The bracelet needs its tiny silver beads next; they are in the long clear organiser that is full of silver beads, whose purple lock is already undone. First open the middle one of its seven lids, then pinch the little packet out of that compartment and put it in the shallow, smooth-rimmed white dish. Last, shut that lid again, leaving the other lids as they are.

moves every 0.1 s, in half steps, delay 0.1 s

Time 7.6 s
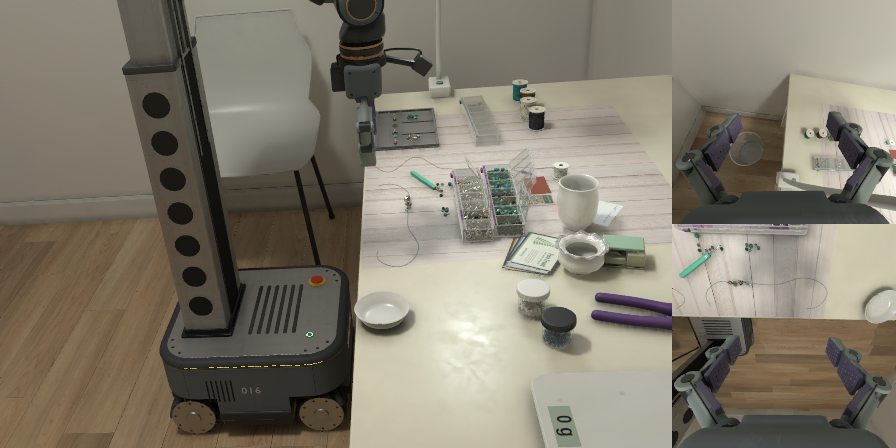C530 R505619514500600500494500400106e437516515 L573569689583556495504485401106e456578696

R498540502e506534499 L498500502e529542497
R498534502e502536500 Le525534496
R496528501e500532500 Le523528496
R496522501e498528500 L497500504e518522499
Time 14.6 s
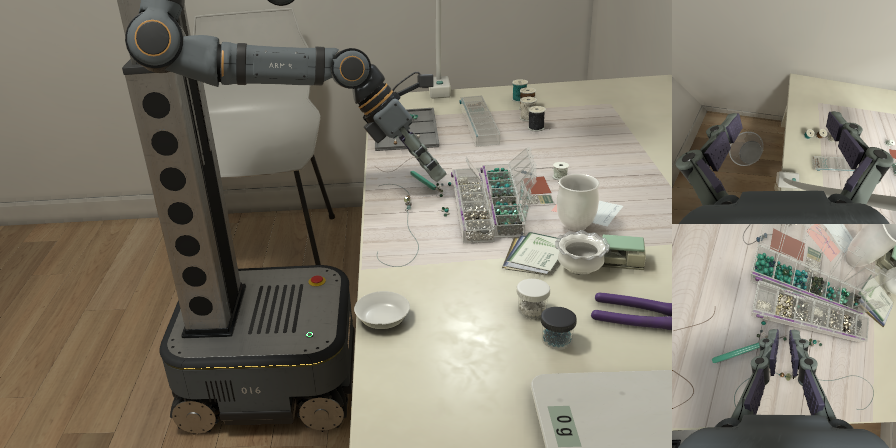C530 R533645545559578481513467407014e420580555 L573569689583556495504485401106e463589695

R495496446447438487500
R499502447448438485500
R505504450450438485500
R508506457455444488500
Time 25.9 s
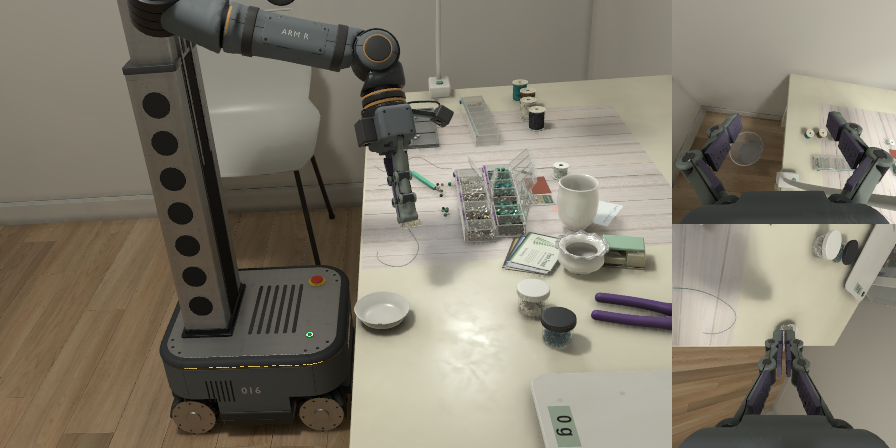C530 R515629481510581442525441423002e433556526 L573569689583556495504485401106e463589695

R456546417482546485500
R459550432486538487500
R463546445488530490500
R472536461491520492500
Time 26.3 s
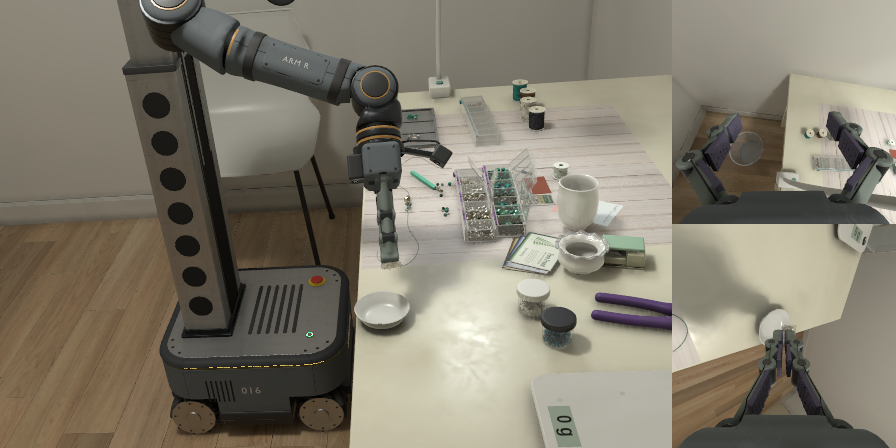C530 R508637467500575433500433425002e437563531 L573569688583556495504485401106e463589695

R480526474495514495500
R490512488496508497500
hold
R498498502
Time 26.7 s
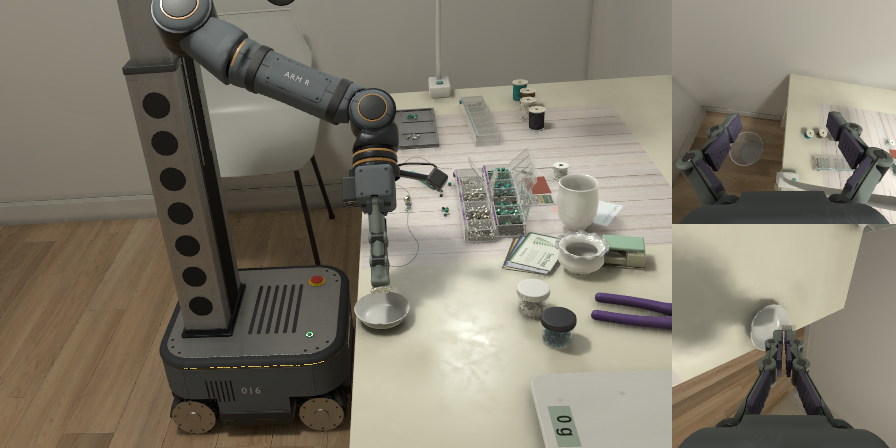C530 R505641462496572431493431428002e440566533 L573569689583556495504485401106e463589695

hold
hold
hold
hold
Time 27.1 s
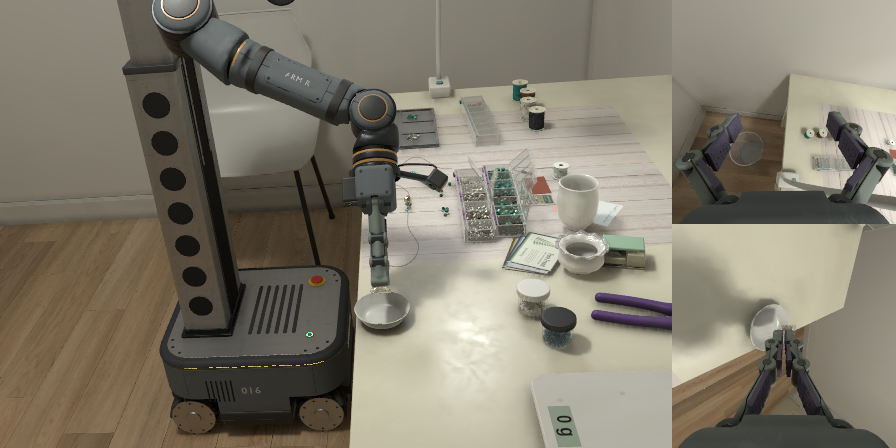C530 R505641462496572431492431428002e440567534 L573569689583556495504485401106e463589695

R498502502504500499500
R498506500510500500500
R496514497520500499500
R497522495529500499500
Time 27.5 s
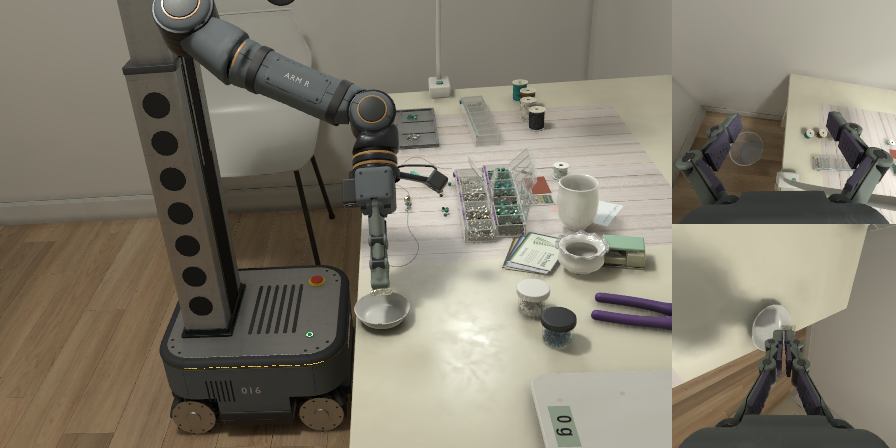C530 R505642462496575434493433426002e440567534 L573569689583556495504485401106e463589695

R497526495531500497500
R497524495529500497500
R498520500521500498500
R498516502512500500510
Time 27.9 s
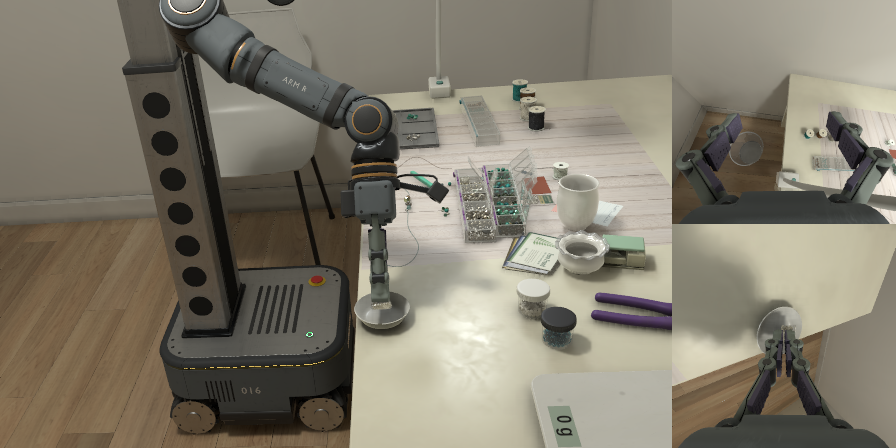C530 R505647461497585447492447416002e444565532 L573569688583556495504485401106e463589695

R497510504506500501506
R497504504502500500500
R498500502
hold
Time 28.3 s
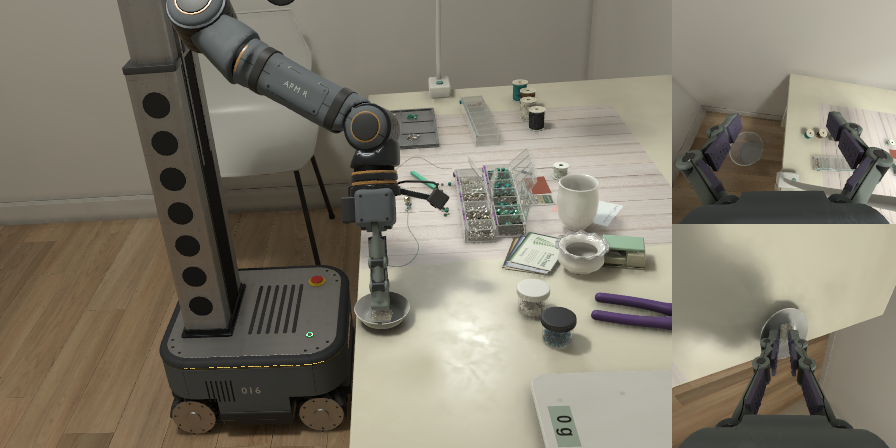C530 R505649461497587450492450414012e446565533 L573569689583556495504485401106e463589695

hold
hold
R499486504498500500500
R499472506496500499500
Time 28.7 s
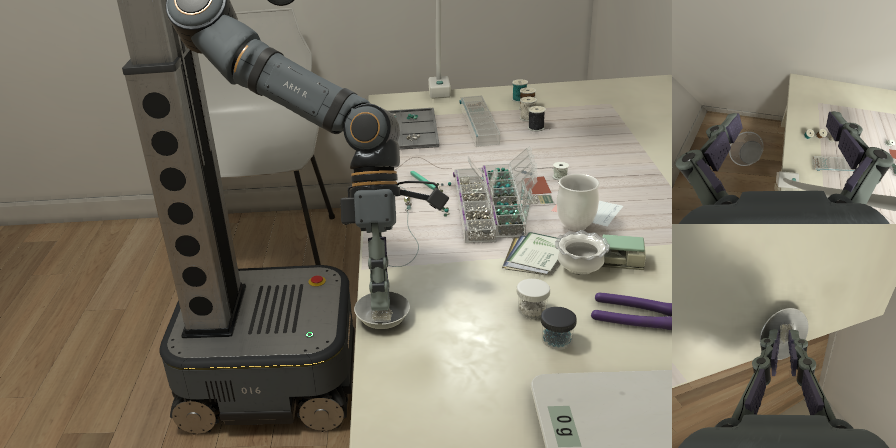C530 R505649461497587450492450414012e446565533 L573569689583556495504485401106e463589695

R500448510492500501500
R501432518488498500500
R513426531486486498500
R526430547489474496500
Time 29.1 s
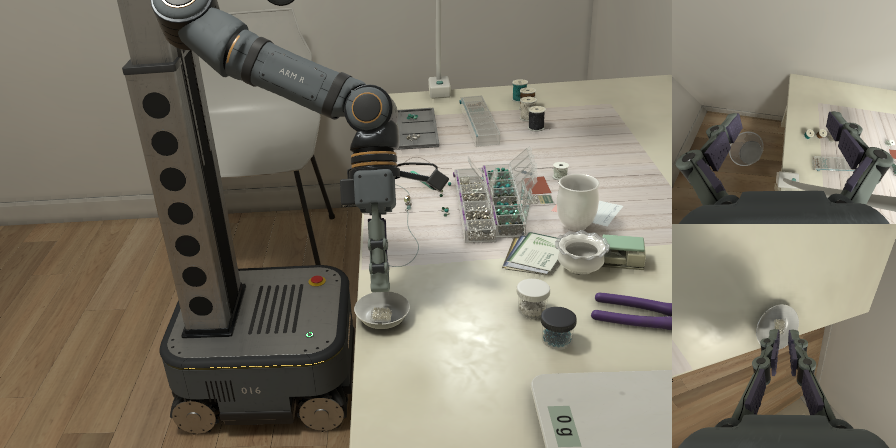C530 R505641462497584446493446416012e441563530 L573569688583556495504485401106e463589695

R545434567489458494500
R557436581489446492488
R563444590489438492500
R564454596489434492500
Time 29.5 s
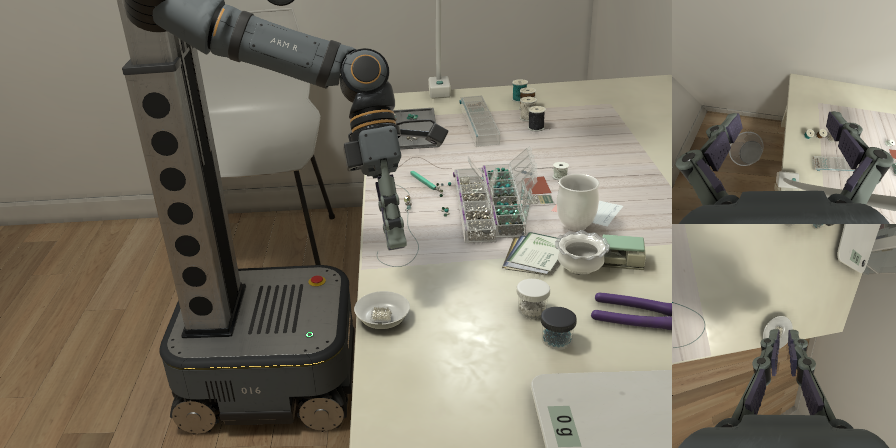C530 R513630473514579441510439421009e433553524 L573569689583556495504485401106e463589695

R562468598490432490500
R558476597488432490500
R556482599488432490500
R554484599488432490500
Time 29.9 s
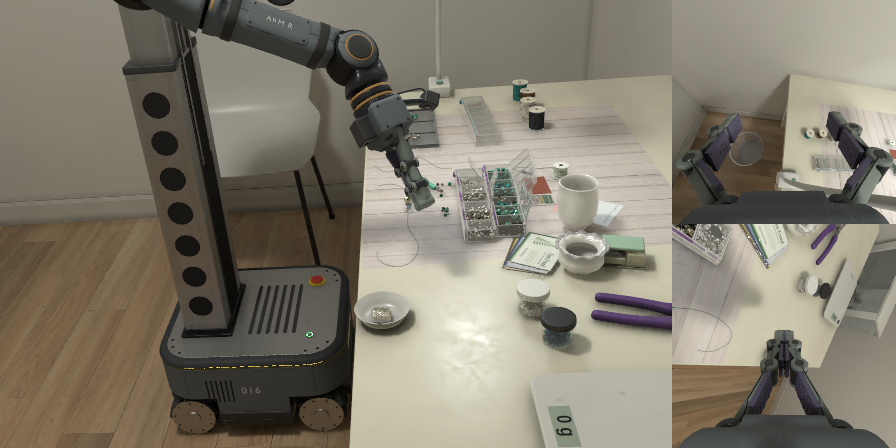C530 R523625488540574446535433434000e429544520 L573569689583556495504485401106e463589695

R554484599490432490500
R554486599490432490500
R560490600488432490500
R568498601488432490500
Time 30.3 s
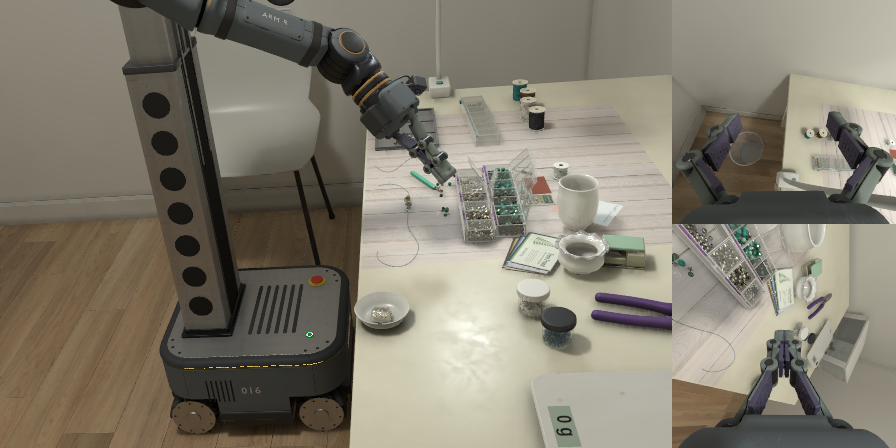C530 R533623504561568461553427456000e427543520 L573569689583556495504485401106e463589695

R580508599488436490500
R589516597490442490500
R588520588492450490500
R578518577493460491500
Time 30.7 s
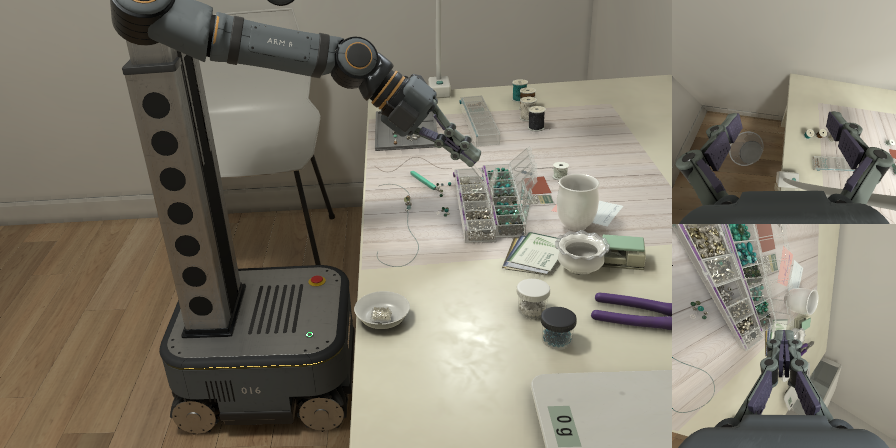C530 R546625519575563480560423481000e426559529 L573569689583556495504485401106e463589695

R557514557495470493500
R538508539497480495500
hold
R506500511
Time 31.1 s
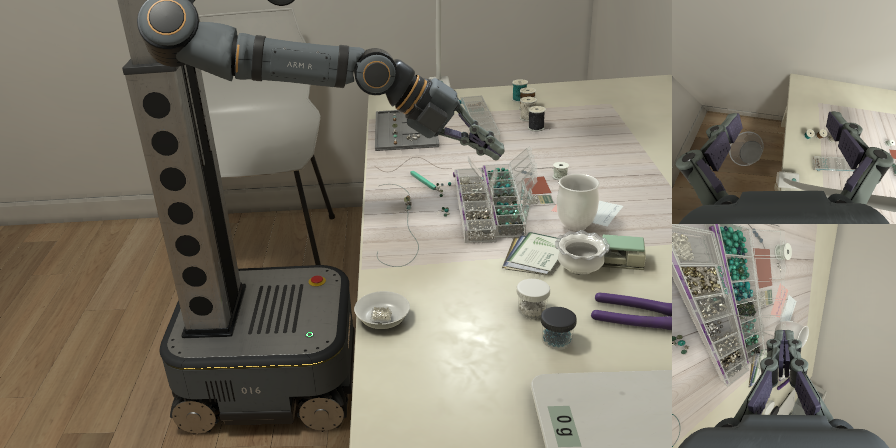C530 R556628528579560491560420493000e432572540 L573569689583556495504485401106e463589695

R501498504
hold
hold
hold
R504504501498496500500
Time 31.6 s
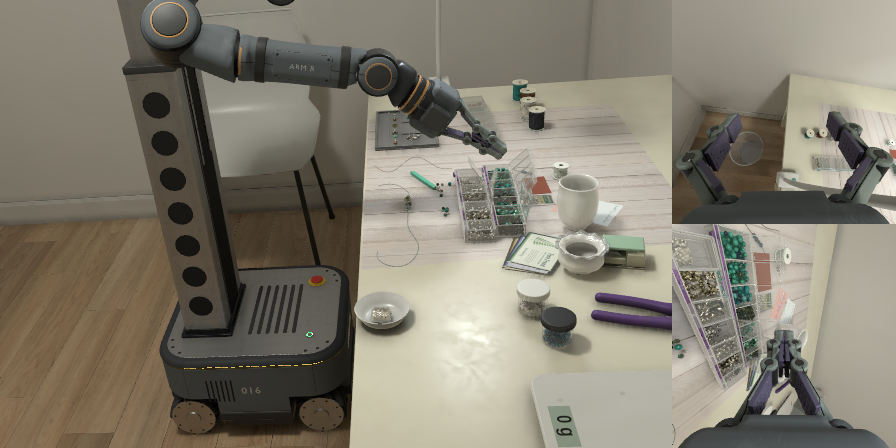C530 R556628529579560492560420494000e433573541 L573569689583556495504485401106e463589695

R512512502
R516528503498494500500
R511538504500494500500
R489534502
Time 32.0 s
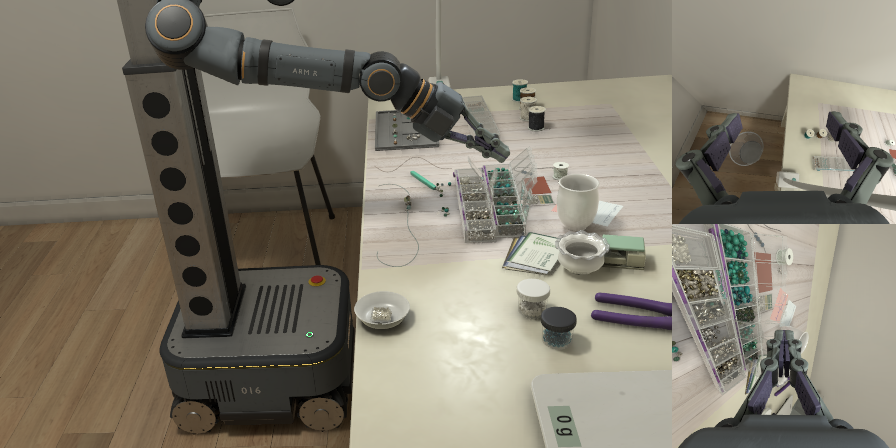C530 R558631529580560493560420496000e435575543 L573569689583556495504485401106e463589695

R465522500
R443514498
R434510497
R432524494
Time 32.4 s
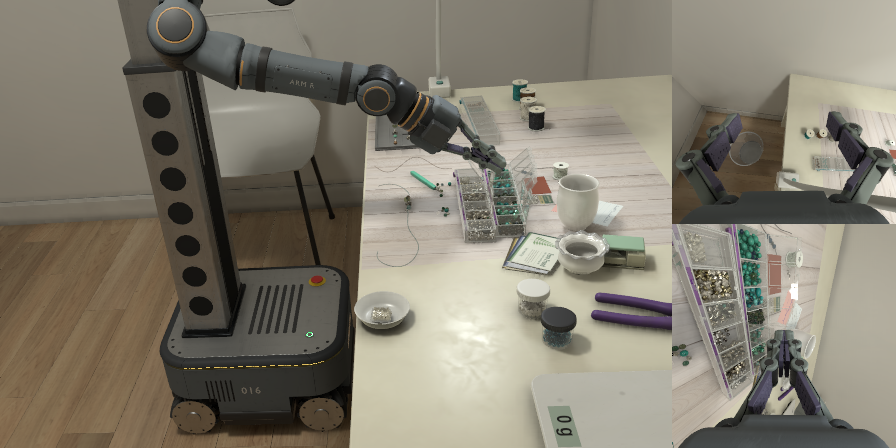C530 R555635529580559495559420497000e433575543 L573569689583556495504485401106e463589695

R441534492
R455538492
R464538496
R476532498
